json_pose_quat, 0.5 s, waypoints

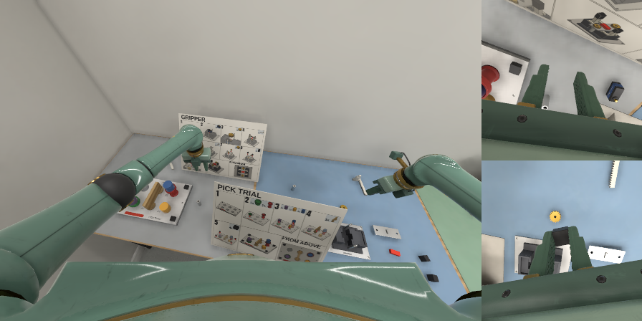R 372 -505 179, 18 5 -98, 20 -98 -1, 19. L 518 184 118, 0 1 -100, -1 -100 -1, 35. Base. Head 0 53. Camera 97 0 738, 60 0 -80, 0 -100 0
{"right": {"position": [0.372, -0.505, 0.179], "rotation": [0.013, -0.991, -0.100, -0.091], "gripper": 0.019}, "left": {"position": [0.518, 0.184, 0.118], "rotation": [0.004, -1.000, 0.003, 0.000], "gripper": 0.035}, "base": [0.000, 0.000, 0.000], "head": [0.002, 0.926]}

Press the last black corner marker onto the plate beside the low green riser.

{"right": {"position": [0.367, -0.479, 0.219], "rotation": [0.028, -0.959, -0.268, -0.089], "gripper": 0.009}, "head": [0.003, 0.925]}
